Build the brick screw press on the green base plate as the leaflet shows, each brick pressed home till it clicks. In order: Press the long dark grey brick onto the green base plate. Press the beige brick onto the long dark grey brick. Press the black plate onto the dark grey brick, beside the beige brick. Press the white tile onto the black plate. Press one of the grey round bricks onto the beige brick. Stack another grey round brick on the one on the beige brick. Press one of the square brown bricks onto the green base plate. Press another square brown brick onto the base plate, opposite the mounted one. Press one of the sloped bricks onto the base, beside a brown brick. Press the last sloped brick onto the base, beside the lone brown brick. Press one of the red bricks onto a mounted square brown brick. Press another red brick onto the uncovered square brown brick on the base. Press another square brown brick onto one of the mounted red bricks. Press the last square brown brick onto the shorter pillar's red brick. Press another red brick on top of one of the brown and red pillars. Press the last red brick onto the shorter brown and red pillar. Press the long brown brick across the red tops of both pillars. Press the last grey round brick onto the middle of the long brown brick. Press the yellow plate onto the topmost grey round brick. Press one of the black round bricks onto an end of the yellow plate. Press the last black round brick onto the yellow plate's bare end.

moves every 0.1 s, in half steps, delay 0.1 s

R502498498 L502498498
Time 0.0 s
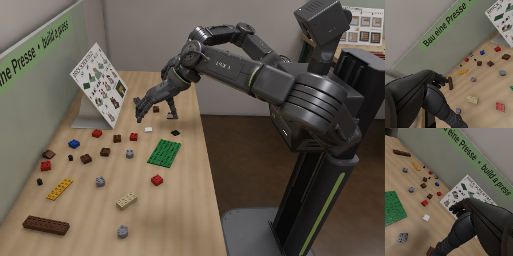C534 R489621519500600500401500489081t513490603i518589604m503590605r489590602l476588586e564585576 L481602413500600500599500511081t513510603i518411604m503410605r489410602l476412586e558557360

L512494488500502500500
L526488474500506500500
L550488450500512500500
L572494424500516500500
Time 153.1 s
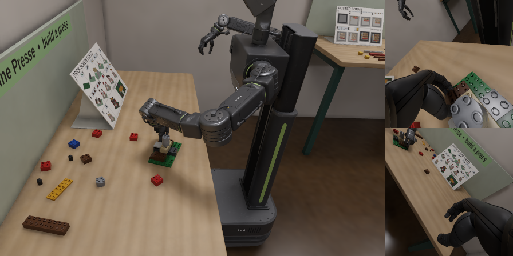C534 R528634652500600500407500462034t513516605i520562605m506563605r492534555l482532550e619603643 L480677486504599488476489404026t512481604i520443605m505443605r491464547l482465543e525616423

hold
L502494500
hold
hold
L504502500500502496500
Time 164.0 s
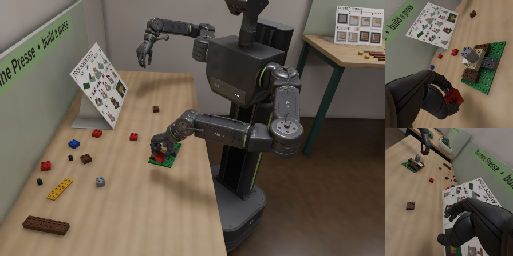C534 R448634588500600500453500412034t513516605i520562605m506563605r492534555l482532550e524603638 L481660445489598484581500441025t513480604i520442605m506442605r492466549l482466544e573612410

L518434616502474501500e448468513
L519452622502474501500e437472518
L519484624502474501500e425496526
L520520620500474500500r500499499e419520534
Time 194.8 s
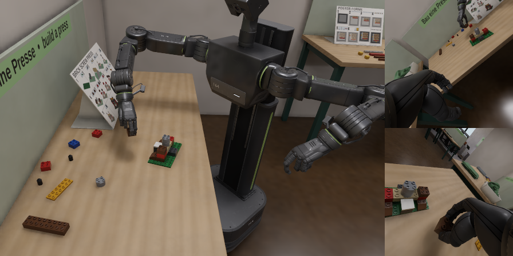C534 R452655470498600500541500409025t513520604i519557605m506558605r491535547l482535543e442594563 L586634402500600500599500514040t513487604i520435605m505435605r492466555l482467550e661599454

R617478548501416496500
R618488546502416497500
R615498546501416498500
R602512541501422498500e500512460
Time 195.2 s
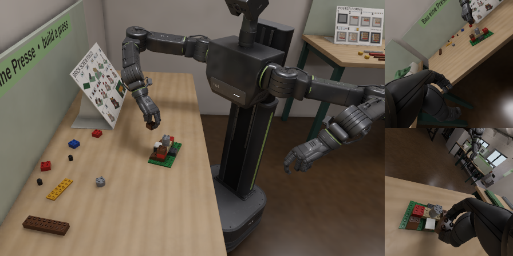C534 R471651478499600499578500437025t513520604i519557605m506558605r491535547l482535543e442595563 L586634402500600500599500514040t513487604i520435605m505435605r492466555l482467550e661599454

R580526533501436498500
R553544522501456498500
R529562514501474498500
R511566508
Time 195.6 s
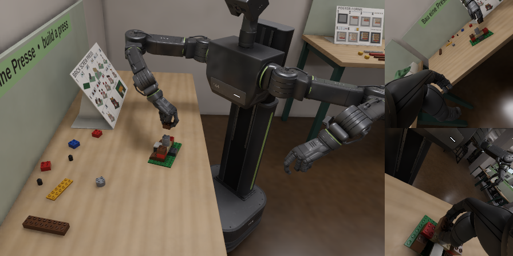C534 R485655483499600500596501471025t513520604i519557605m506558605r491535547l482535543e442598557 L586634401500600500599500514040t513487604i520435605m505435605r492466555l482467550e661599454

R504556505
R500536503
hold
R502506501
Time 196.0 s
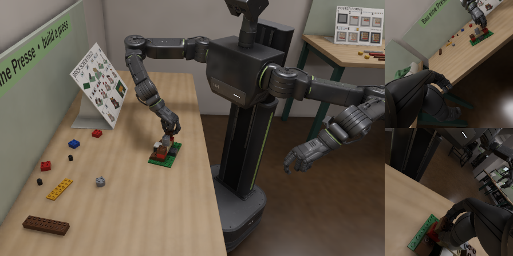C534 R487664484500600500597500476025t513520604i519557605m506558605r491535547l482535543e442603555 L586634401500600500599500514040t513487604i520435605m505435605r492466555l482467550e661599454

hold
hold
hold
R499502502500502500500
R499504502
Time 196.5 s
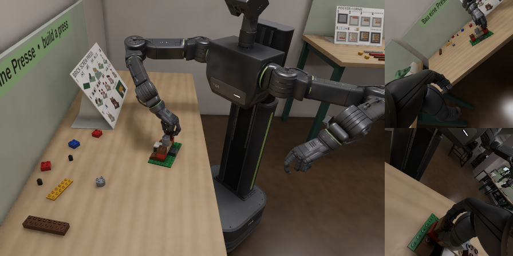C534 R487665484500600500597500476025t513520604i519557605m506558605r491535547l482535543e442604555 L586634401500600500599500514040t513487604i520435605m505435605r492466555l482467550e661599454

R499508502501504498500
R500508503501504498500
R500508503
R500506503
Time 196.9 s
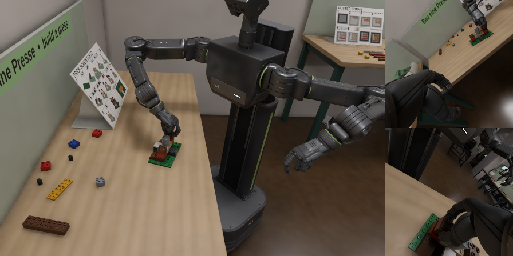C534 R487666483501600501596500474025t513520604i519557605m506558605r491535547l482535543e442604555 L586634401500600500599500514040t513487604i520435605m505435605r492466555l482467550e661599454

R500506503
R500508503
R500510503
R500512503e501502496
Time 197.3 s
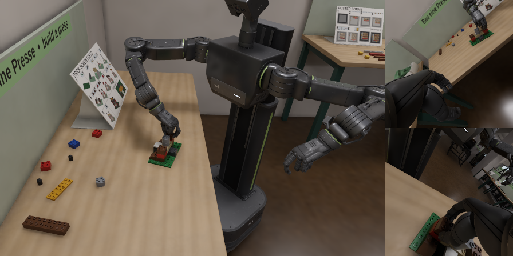C534 R487668484501600501596500473025t513520604i519557605m506558605r491535547l482535543e442605555 L586634401500600500599500514040t513487604i520435605m505435605r492466555l482467550e661599454

R500516503e501502496
R499520502
R499518502i499482494m498484494r500501500
hold
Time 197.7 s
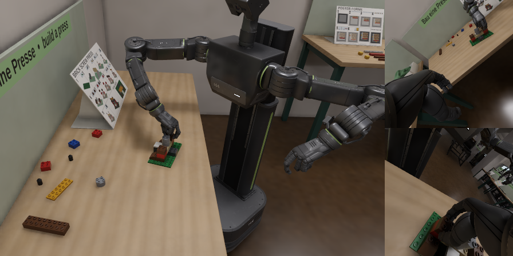C534 R487669484501600501596500473025t513520604i519557605m506558604r491535547l482535543e442605554 L586634402500600500599500514040t513487604i520435605m505435605r492466555l482467550e661598454

hold
R499506502t503527491i498486496m500488496
R500500503t501510498i499495499m500496499
R500498503t500499500i500501500m500501500
Rt500499500i500501500m500501500
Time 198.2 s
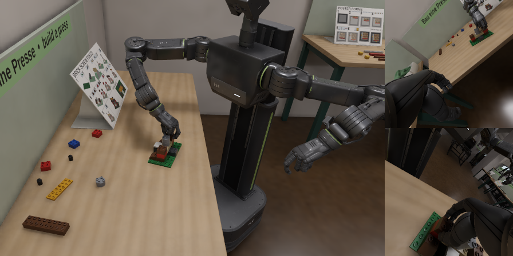C534 R487669484500600501596500473027t513519605i520558605m505558605r491536547l482535543e442605554 L586634401500600500599500514040t513487604i520435605m505435605r492466555l482467550e661598454

Rt500499500i500501500m500501500
R500498503t500498500i500502500m500502500
R500492503t500494500i500505500m500505500r500499501l500500501
R499482504500502500500i500506500m500507500r500500503l500499503
R491462516500510500500t500497500m500504501r500499504
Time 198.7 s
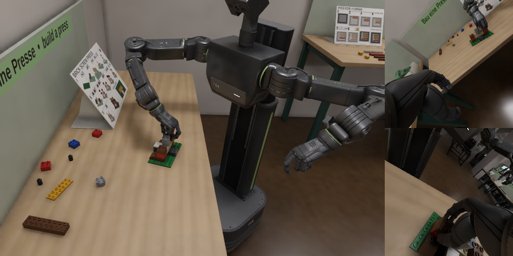C534 R487668484501600501596500473034t513515605i521562606m505562605r491536547l482535543e442605554 L586634401500600500599500514040t513487604i520435605m505435605r492466555l482467550e661599454

R479446534500520500500l501499504
R459434562500536500500t500501500i499500500m500499500r500498503e501462608
R444430588500550500500r500499504l501499503e512464647
R432430604500560500500r500499503e529470672 Le498496496
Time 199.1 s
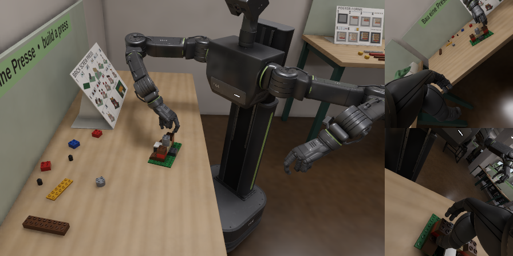C534 R484661488500600501593500464041t513512605i520566606m505566606r491534552l482533548e441601563 L586634401500600500599500514040t513487604i520435605m505435605r492466555l482467550e661598454

R430434613500562500500
R429436614500564500500r500500501l500500501
R428442616500564500500
R425444616500564500500
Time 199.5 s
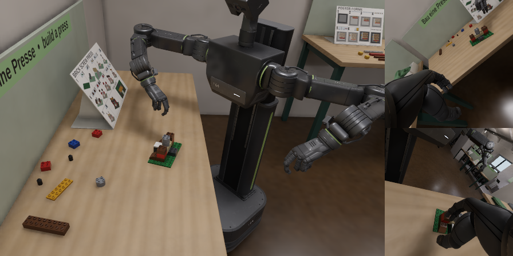C534 R473650505500600500576499435040t513513605i520565605m505565605r491534555l482533550e448597591 L586634402500600500599500514040t513487604i520435605m505435605r492466555l482467550e661598454

R424446618503564500500
R423450620503564500500
R424452621503564500500e606538599
R423456622503564500500e600542580
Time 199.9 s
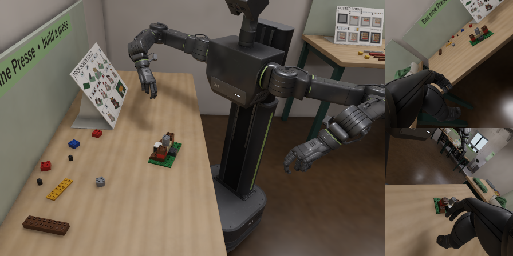C534 R460641524500600499548499412040t513513605i520565605m505565605r491534555l482533550e463601615 L586634402500600500599500514040t513487604i520435605m505435605r492466555l482467550e661598454

R422460621501564498500e594534565
R420466623501566498500e589510554
R422474621502564501500e585486546
R430484610503556502500e572472537
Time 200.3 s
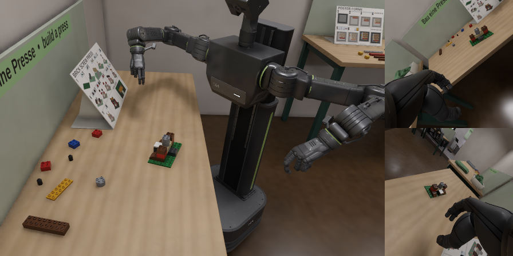C534 R447634543501600499513498401040t513513605i520565605m505565605r491534555l482533550e480607627 L586634402500600500599500514040t513487604i520435605m505435605r492466555l482467550e661598454

R442496591503546502500
R459506564502534501500
R473510542502522501500
R486508522502512501500
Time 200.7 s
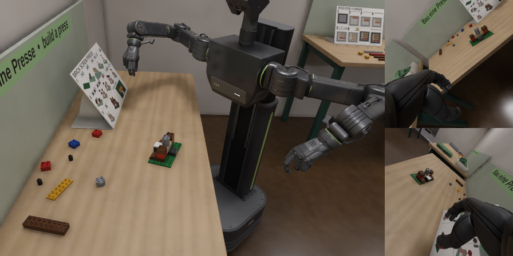C534 R437633559500600499484499401040t513513605i520565605m505565605r491534555l482533550e490603633 L586634402500600500599500514040t513487604i520435605m505435605r492466555l482467550e661598454

hold
R498502503
hold
hold
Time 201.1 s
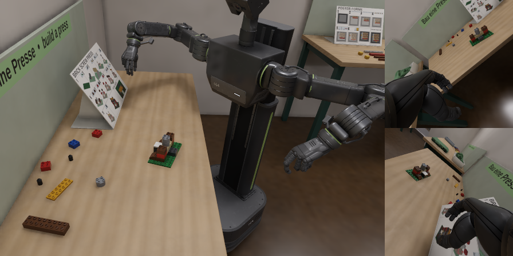C534 R435634562499600500479500402040t513513605i520565605m505565605r491534555l482533550e492603633 L586634402500600500599500514040t513487604i520435605m505435605r492466555l482467550e661598454

hold
hold
R501500498
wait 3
R500500500
B502499494
B507497483
B512496469
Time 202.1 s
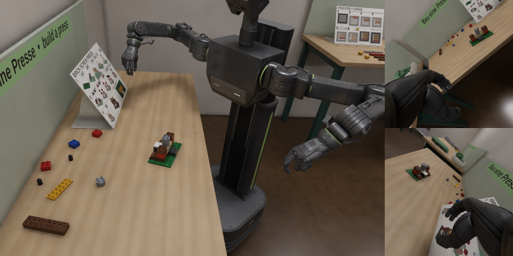C534 R436634562499600500479500402040t513513605i520565605m505565605r491534555l482533550e492603634 L585634402500600500599500514040t513487604i520435605m505435605r492466555l482467550e661598454

B517494458
B520492447
B524490438
B527488430
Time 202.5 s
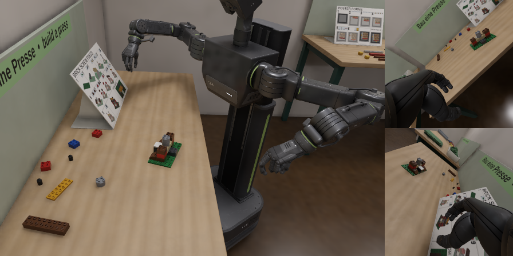C534 R433634575499600500468500405040t513513605i520565605m505565605r491534555l482533550e498603639 L563634398500600500600500502040t513487604i520435605m505435605r492466555l482467550e644598441

B529487425
B529487422
B530487421
B530487422
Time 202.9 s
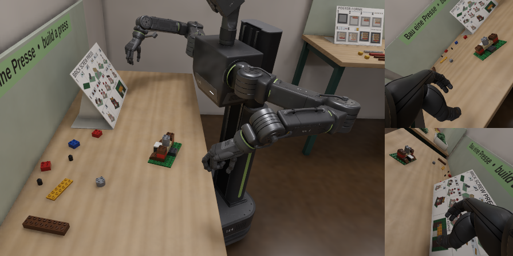C534 R432634599499600500448500414040t513513605i520565605m505565605r491534555l482533550e509603648 L522634398500600500598500481040t513487604i520435605m505435605r492466555l482467550e610598423

B529488425
B526489430
B523490437
B520491447
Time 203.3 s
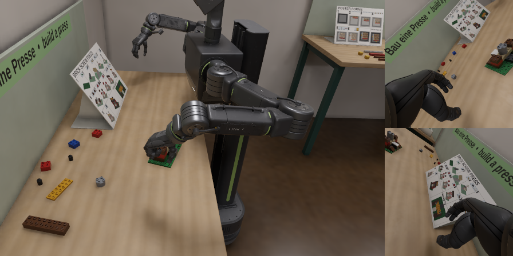C534 R437634623499600500431500428040t513513605i520565605m505565605r491534555l482533550e523603654 L480634407500600500591500460040t513487604i520435605m505435605r492466555l482467550e572598412

B517493458
B512495470
B507497482
hold
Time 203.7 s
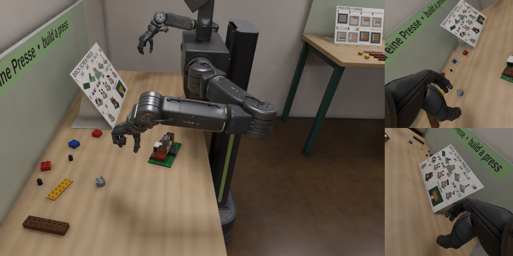C534 R442634637500600500422500438040t513513605i520565605m505565605r491534555l482533550e532603656 L457634417500600500585500448040t513487604i520435605m505435605r492466555l482467550e549598410

R504498498500500500500
hold
hold
hold
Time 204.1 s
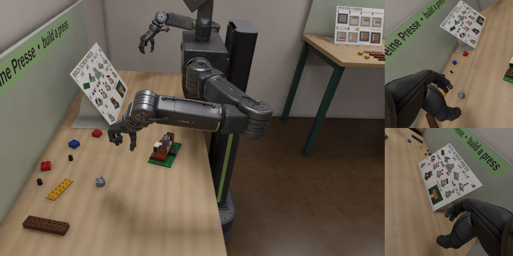C534 R443634637499600500421500438040t513513605i520565605m505565605r491534555l482533550e532603656 L455634418500600500585500447040t513487604i520435605m505435605r492466555l482467550e547598410

hold
hold
L480492505498506500500t500502500i500498500m500498500
L453488511496512500500
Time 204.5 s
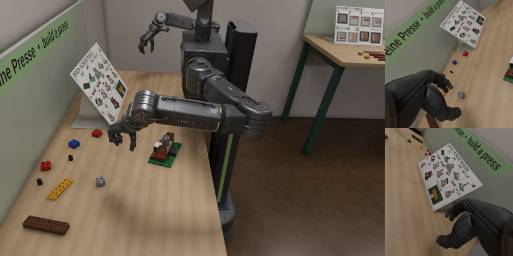C534 R443634637500600500421500438040t513513605i520565605m505565605r491534555l482533550e532603656 L455634418500600500585500447040t513487604i520435605m505435605r492466555l482467550e547598410

L415498519494520500500
L387514526490524501500
L372532531488528501500
L368544533488530503500
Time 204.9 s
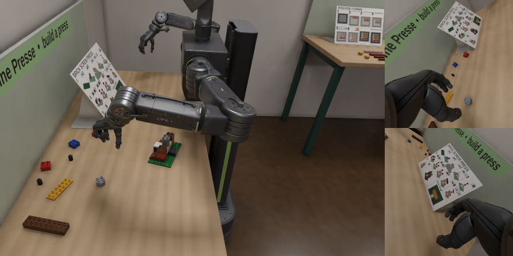C534 R443634637500600500421500438040t513513605i520565605m505565605r491534555l482533550e532603656 L442634421500600496578498438044t513489604i520433605m505433605r492466555l482467550e534597405

L368554533488532503500
L370558531488532503500
L372564531488532505500
L374566531488530505500
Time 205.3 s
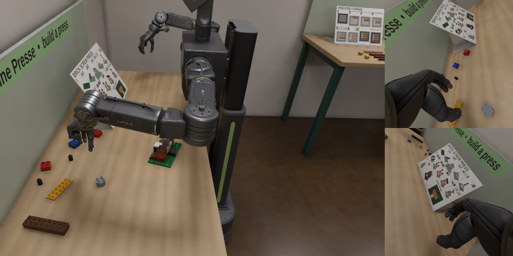C534 R443634637500600500421500438040t513513605i520565605m505565605r491534555l482533550e532603656 L420643426499600491566494425044t513489604i520433605m505433605r492466555l482467550e510600402

L376572531488530507500e367524529
L378574531488530507500
L379576529486530509500
L385576528486530507500
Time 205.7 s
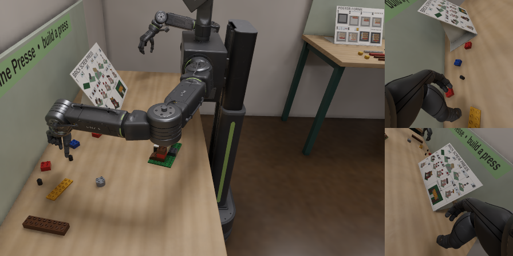C534 R443634637500600500421500438040t513513605i520565605m505565605r491534555l482533550e532603656 L399654431494599486552491415044t513489604i520433605m505433605r492466555l482467550e487604406

L401570524488526507500
L421562520490522507500
L447546513494516506500
L468532508496510504500
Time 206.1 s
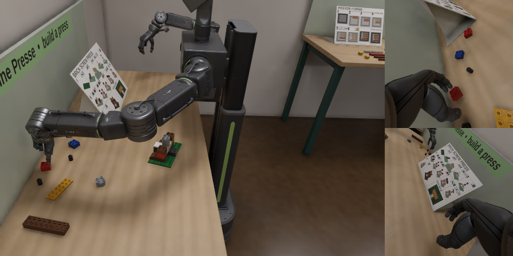C534 R443634638500600500421500438040t513513605i520565605m505565605r491534555l482533550e532603656 L382666435489598482540487409044t513489604i520433605m505433605r492466555l482467550e468610416

L484518503
L494508500498502502500
hold
hold
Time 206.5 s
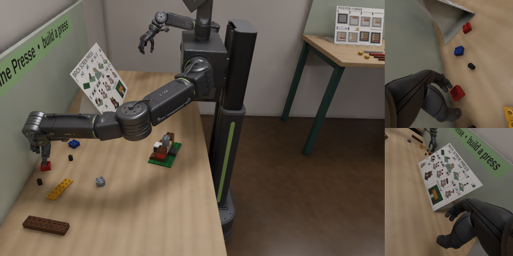C534 R443634638500600500421500438040t513513605i520565605m505565605r491534555l482533550e532603656 L379669435487597481537487408044t513489604i520433605m505433605r492466555l482467550e464612420

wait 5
L493516512
L483534525
L480548531
L481550527
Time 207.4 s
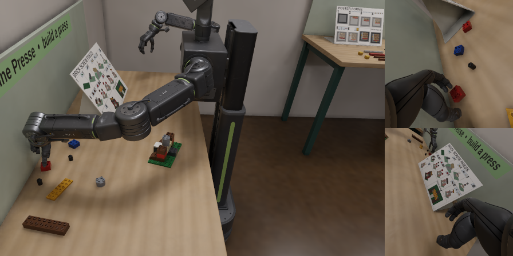C534 R443634637500600500421500438040t513513605i520565605m505565605r491534555l482533550e532603656 L378671437487597481537487408044t513489604i520433605m505433605r492466555l482467550e462613421

L491544515
L496532506
L500520502
hold
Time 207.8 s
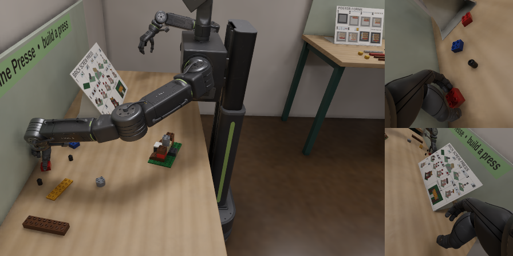C534 R443634638500600500421500438040t513513605i520565605m505565605r491534555l482533550e532603656 L375679440487597481537486408044t513489604i520433605m505433605r492466555l482467550e459617425

hold
hold
Lt500497500i500503500m500502500
Lt500495500i500505500m500505500
Lt500495500
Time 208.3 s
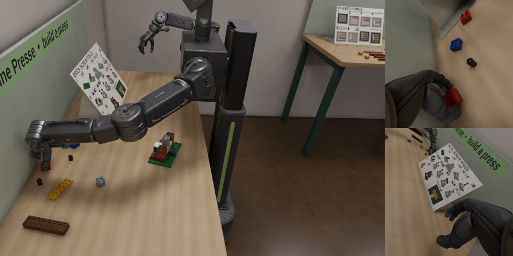C534 R443634638500600500421500438040t513513605i520565605m505565605r491534555l482533550e532603656 L375680440487597481537487408041t513488604i520434605m505434605r492466555l482467550e459618426

Lt500495500i500505500m500504500
Li500504500m500504500
Lt500496500i500504500m500504500
Lt500499500i500504500m500504500
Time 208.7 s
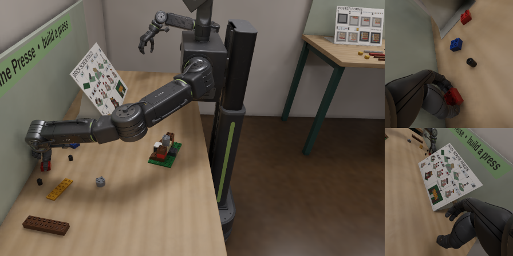C534 R443634638500600500421500438040t513513605i520565605m505565605r491534555l482533550e532603656 L375680440487597481537486408031t513483604i520440605m505439605r492466555l482467550e459618426

Li499500500m500499500
Lt501486497i499506499m500505498r500500499l500500499
Lt502473492i498512497m499511496r500500498l500500498
L502498500t503466487i498517495m499516494l501500498
L502490500t503468487i498517494r500500498l501500498
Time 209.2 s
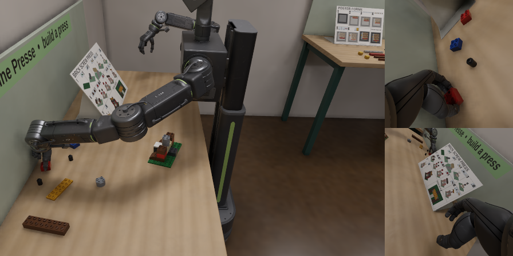C534 R443634638500600500421500438040t513513605i520565605m505565605r491534555l482533550e532603656 L375680440487597481537486408027t513480604i520441605m505441605r492466554l482467549e459618426

L504482500500502500500t504467486i498519493m500517493r500500498l501500498
L516468497500504500500i498519494r500500498
L532456496500510500500t503467486r500500498l500500498e528470468
L560446493502516502500
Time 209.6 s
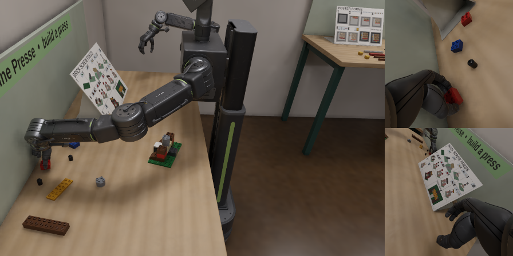C534 R443634638500600500421500438040t513513605i520565605m505565605r491534555l482533550e532603656 L376678440487597481536486408026t513480604i519441605m505441605r492466552l483467547e460617425

L586442489502522502500r500500498l500500498
L606444488504526500500
L615450488504528500500
L619464487504528498500r500499498l500499499
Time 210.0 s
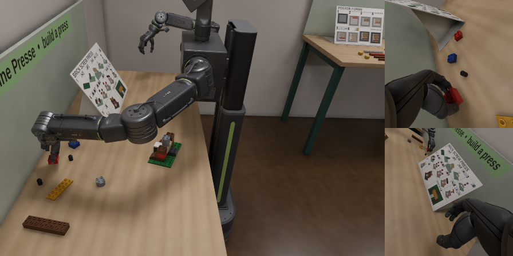C534 R443634638500600500421500438040t513513605i520565605m505565605r491534555l482533550e532603656 L387669439484597482526487404026t513480604i519441605m506441605r492466549l482467545e470611415

L619478487502528498500
L602496488502524498500
L580510490502520498500
L550514493
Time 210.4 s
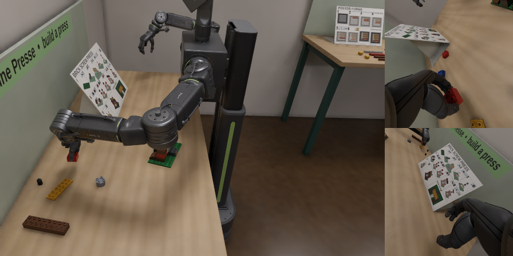C534 R443634637500600500421500438040t513513605i520565605m505565605r491534555l482533550e532603656 L406664437481597486512488401026t513480604i519441605m506441605r492465548l482466544e486608407

hold
Lr499499499l500499499
hold
hold
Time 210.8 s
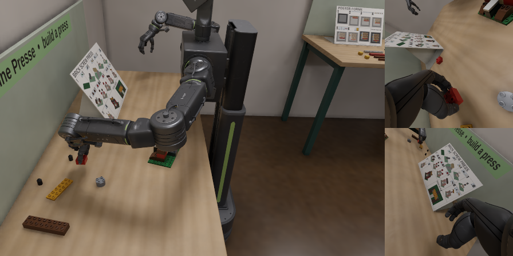C534 R443634637500600500421500438040t513513605i520565605m505565605r491534555l482533550e532603656 L412666436481597488506489401026t513480604i519441605m506441605r491465547l482465543e490608405

hold
B496495500
B488486501
B480475501
B473466501
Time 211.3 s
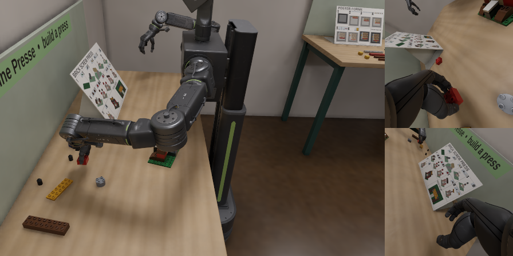C534 R444634639500600501421500438040t513513605i520565605m505565605r491534555l482533550e534603659 L413667438482598488506489401026t513480604i519441605m506441605r491465547l482465543e492608408

B466458502
B462453502
B460450502
B459449502
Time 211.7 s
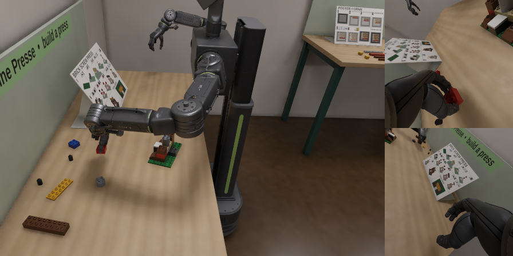C534 R456634657500600500422500438040t513513605i520565605m505565605r491534555l482533550e546603676 L427666456482598488507489401026t513480604i519441605m506441605r491465547l482465543e505608425

B460451503
B463455503
B467460502
B474468501
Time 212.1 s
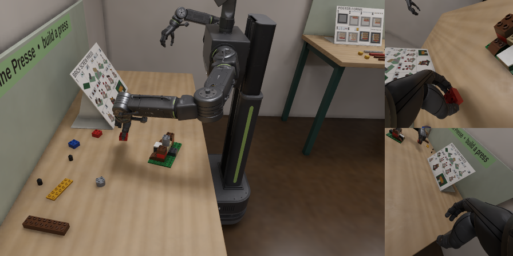C534 R471634678500600500422500437040t513513605i520565605m505565605r491534555l482533550e560603698 L443666477482597487508489401026t513480604i519441605m506441605r491465547l482465543e521608446

B482477501
L498502496502500500500 B490487501
hold
hold
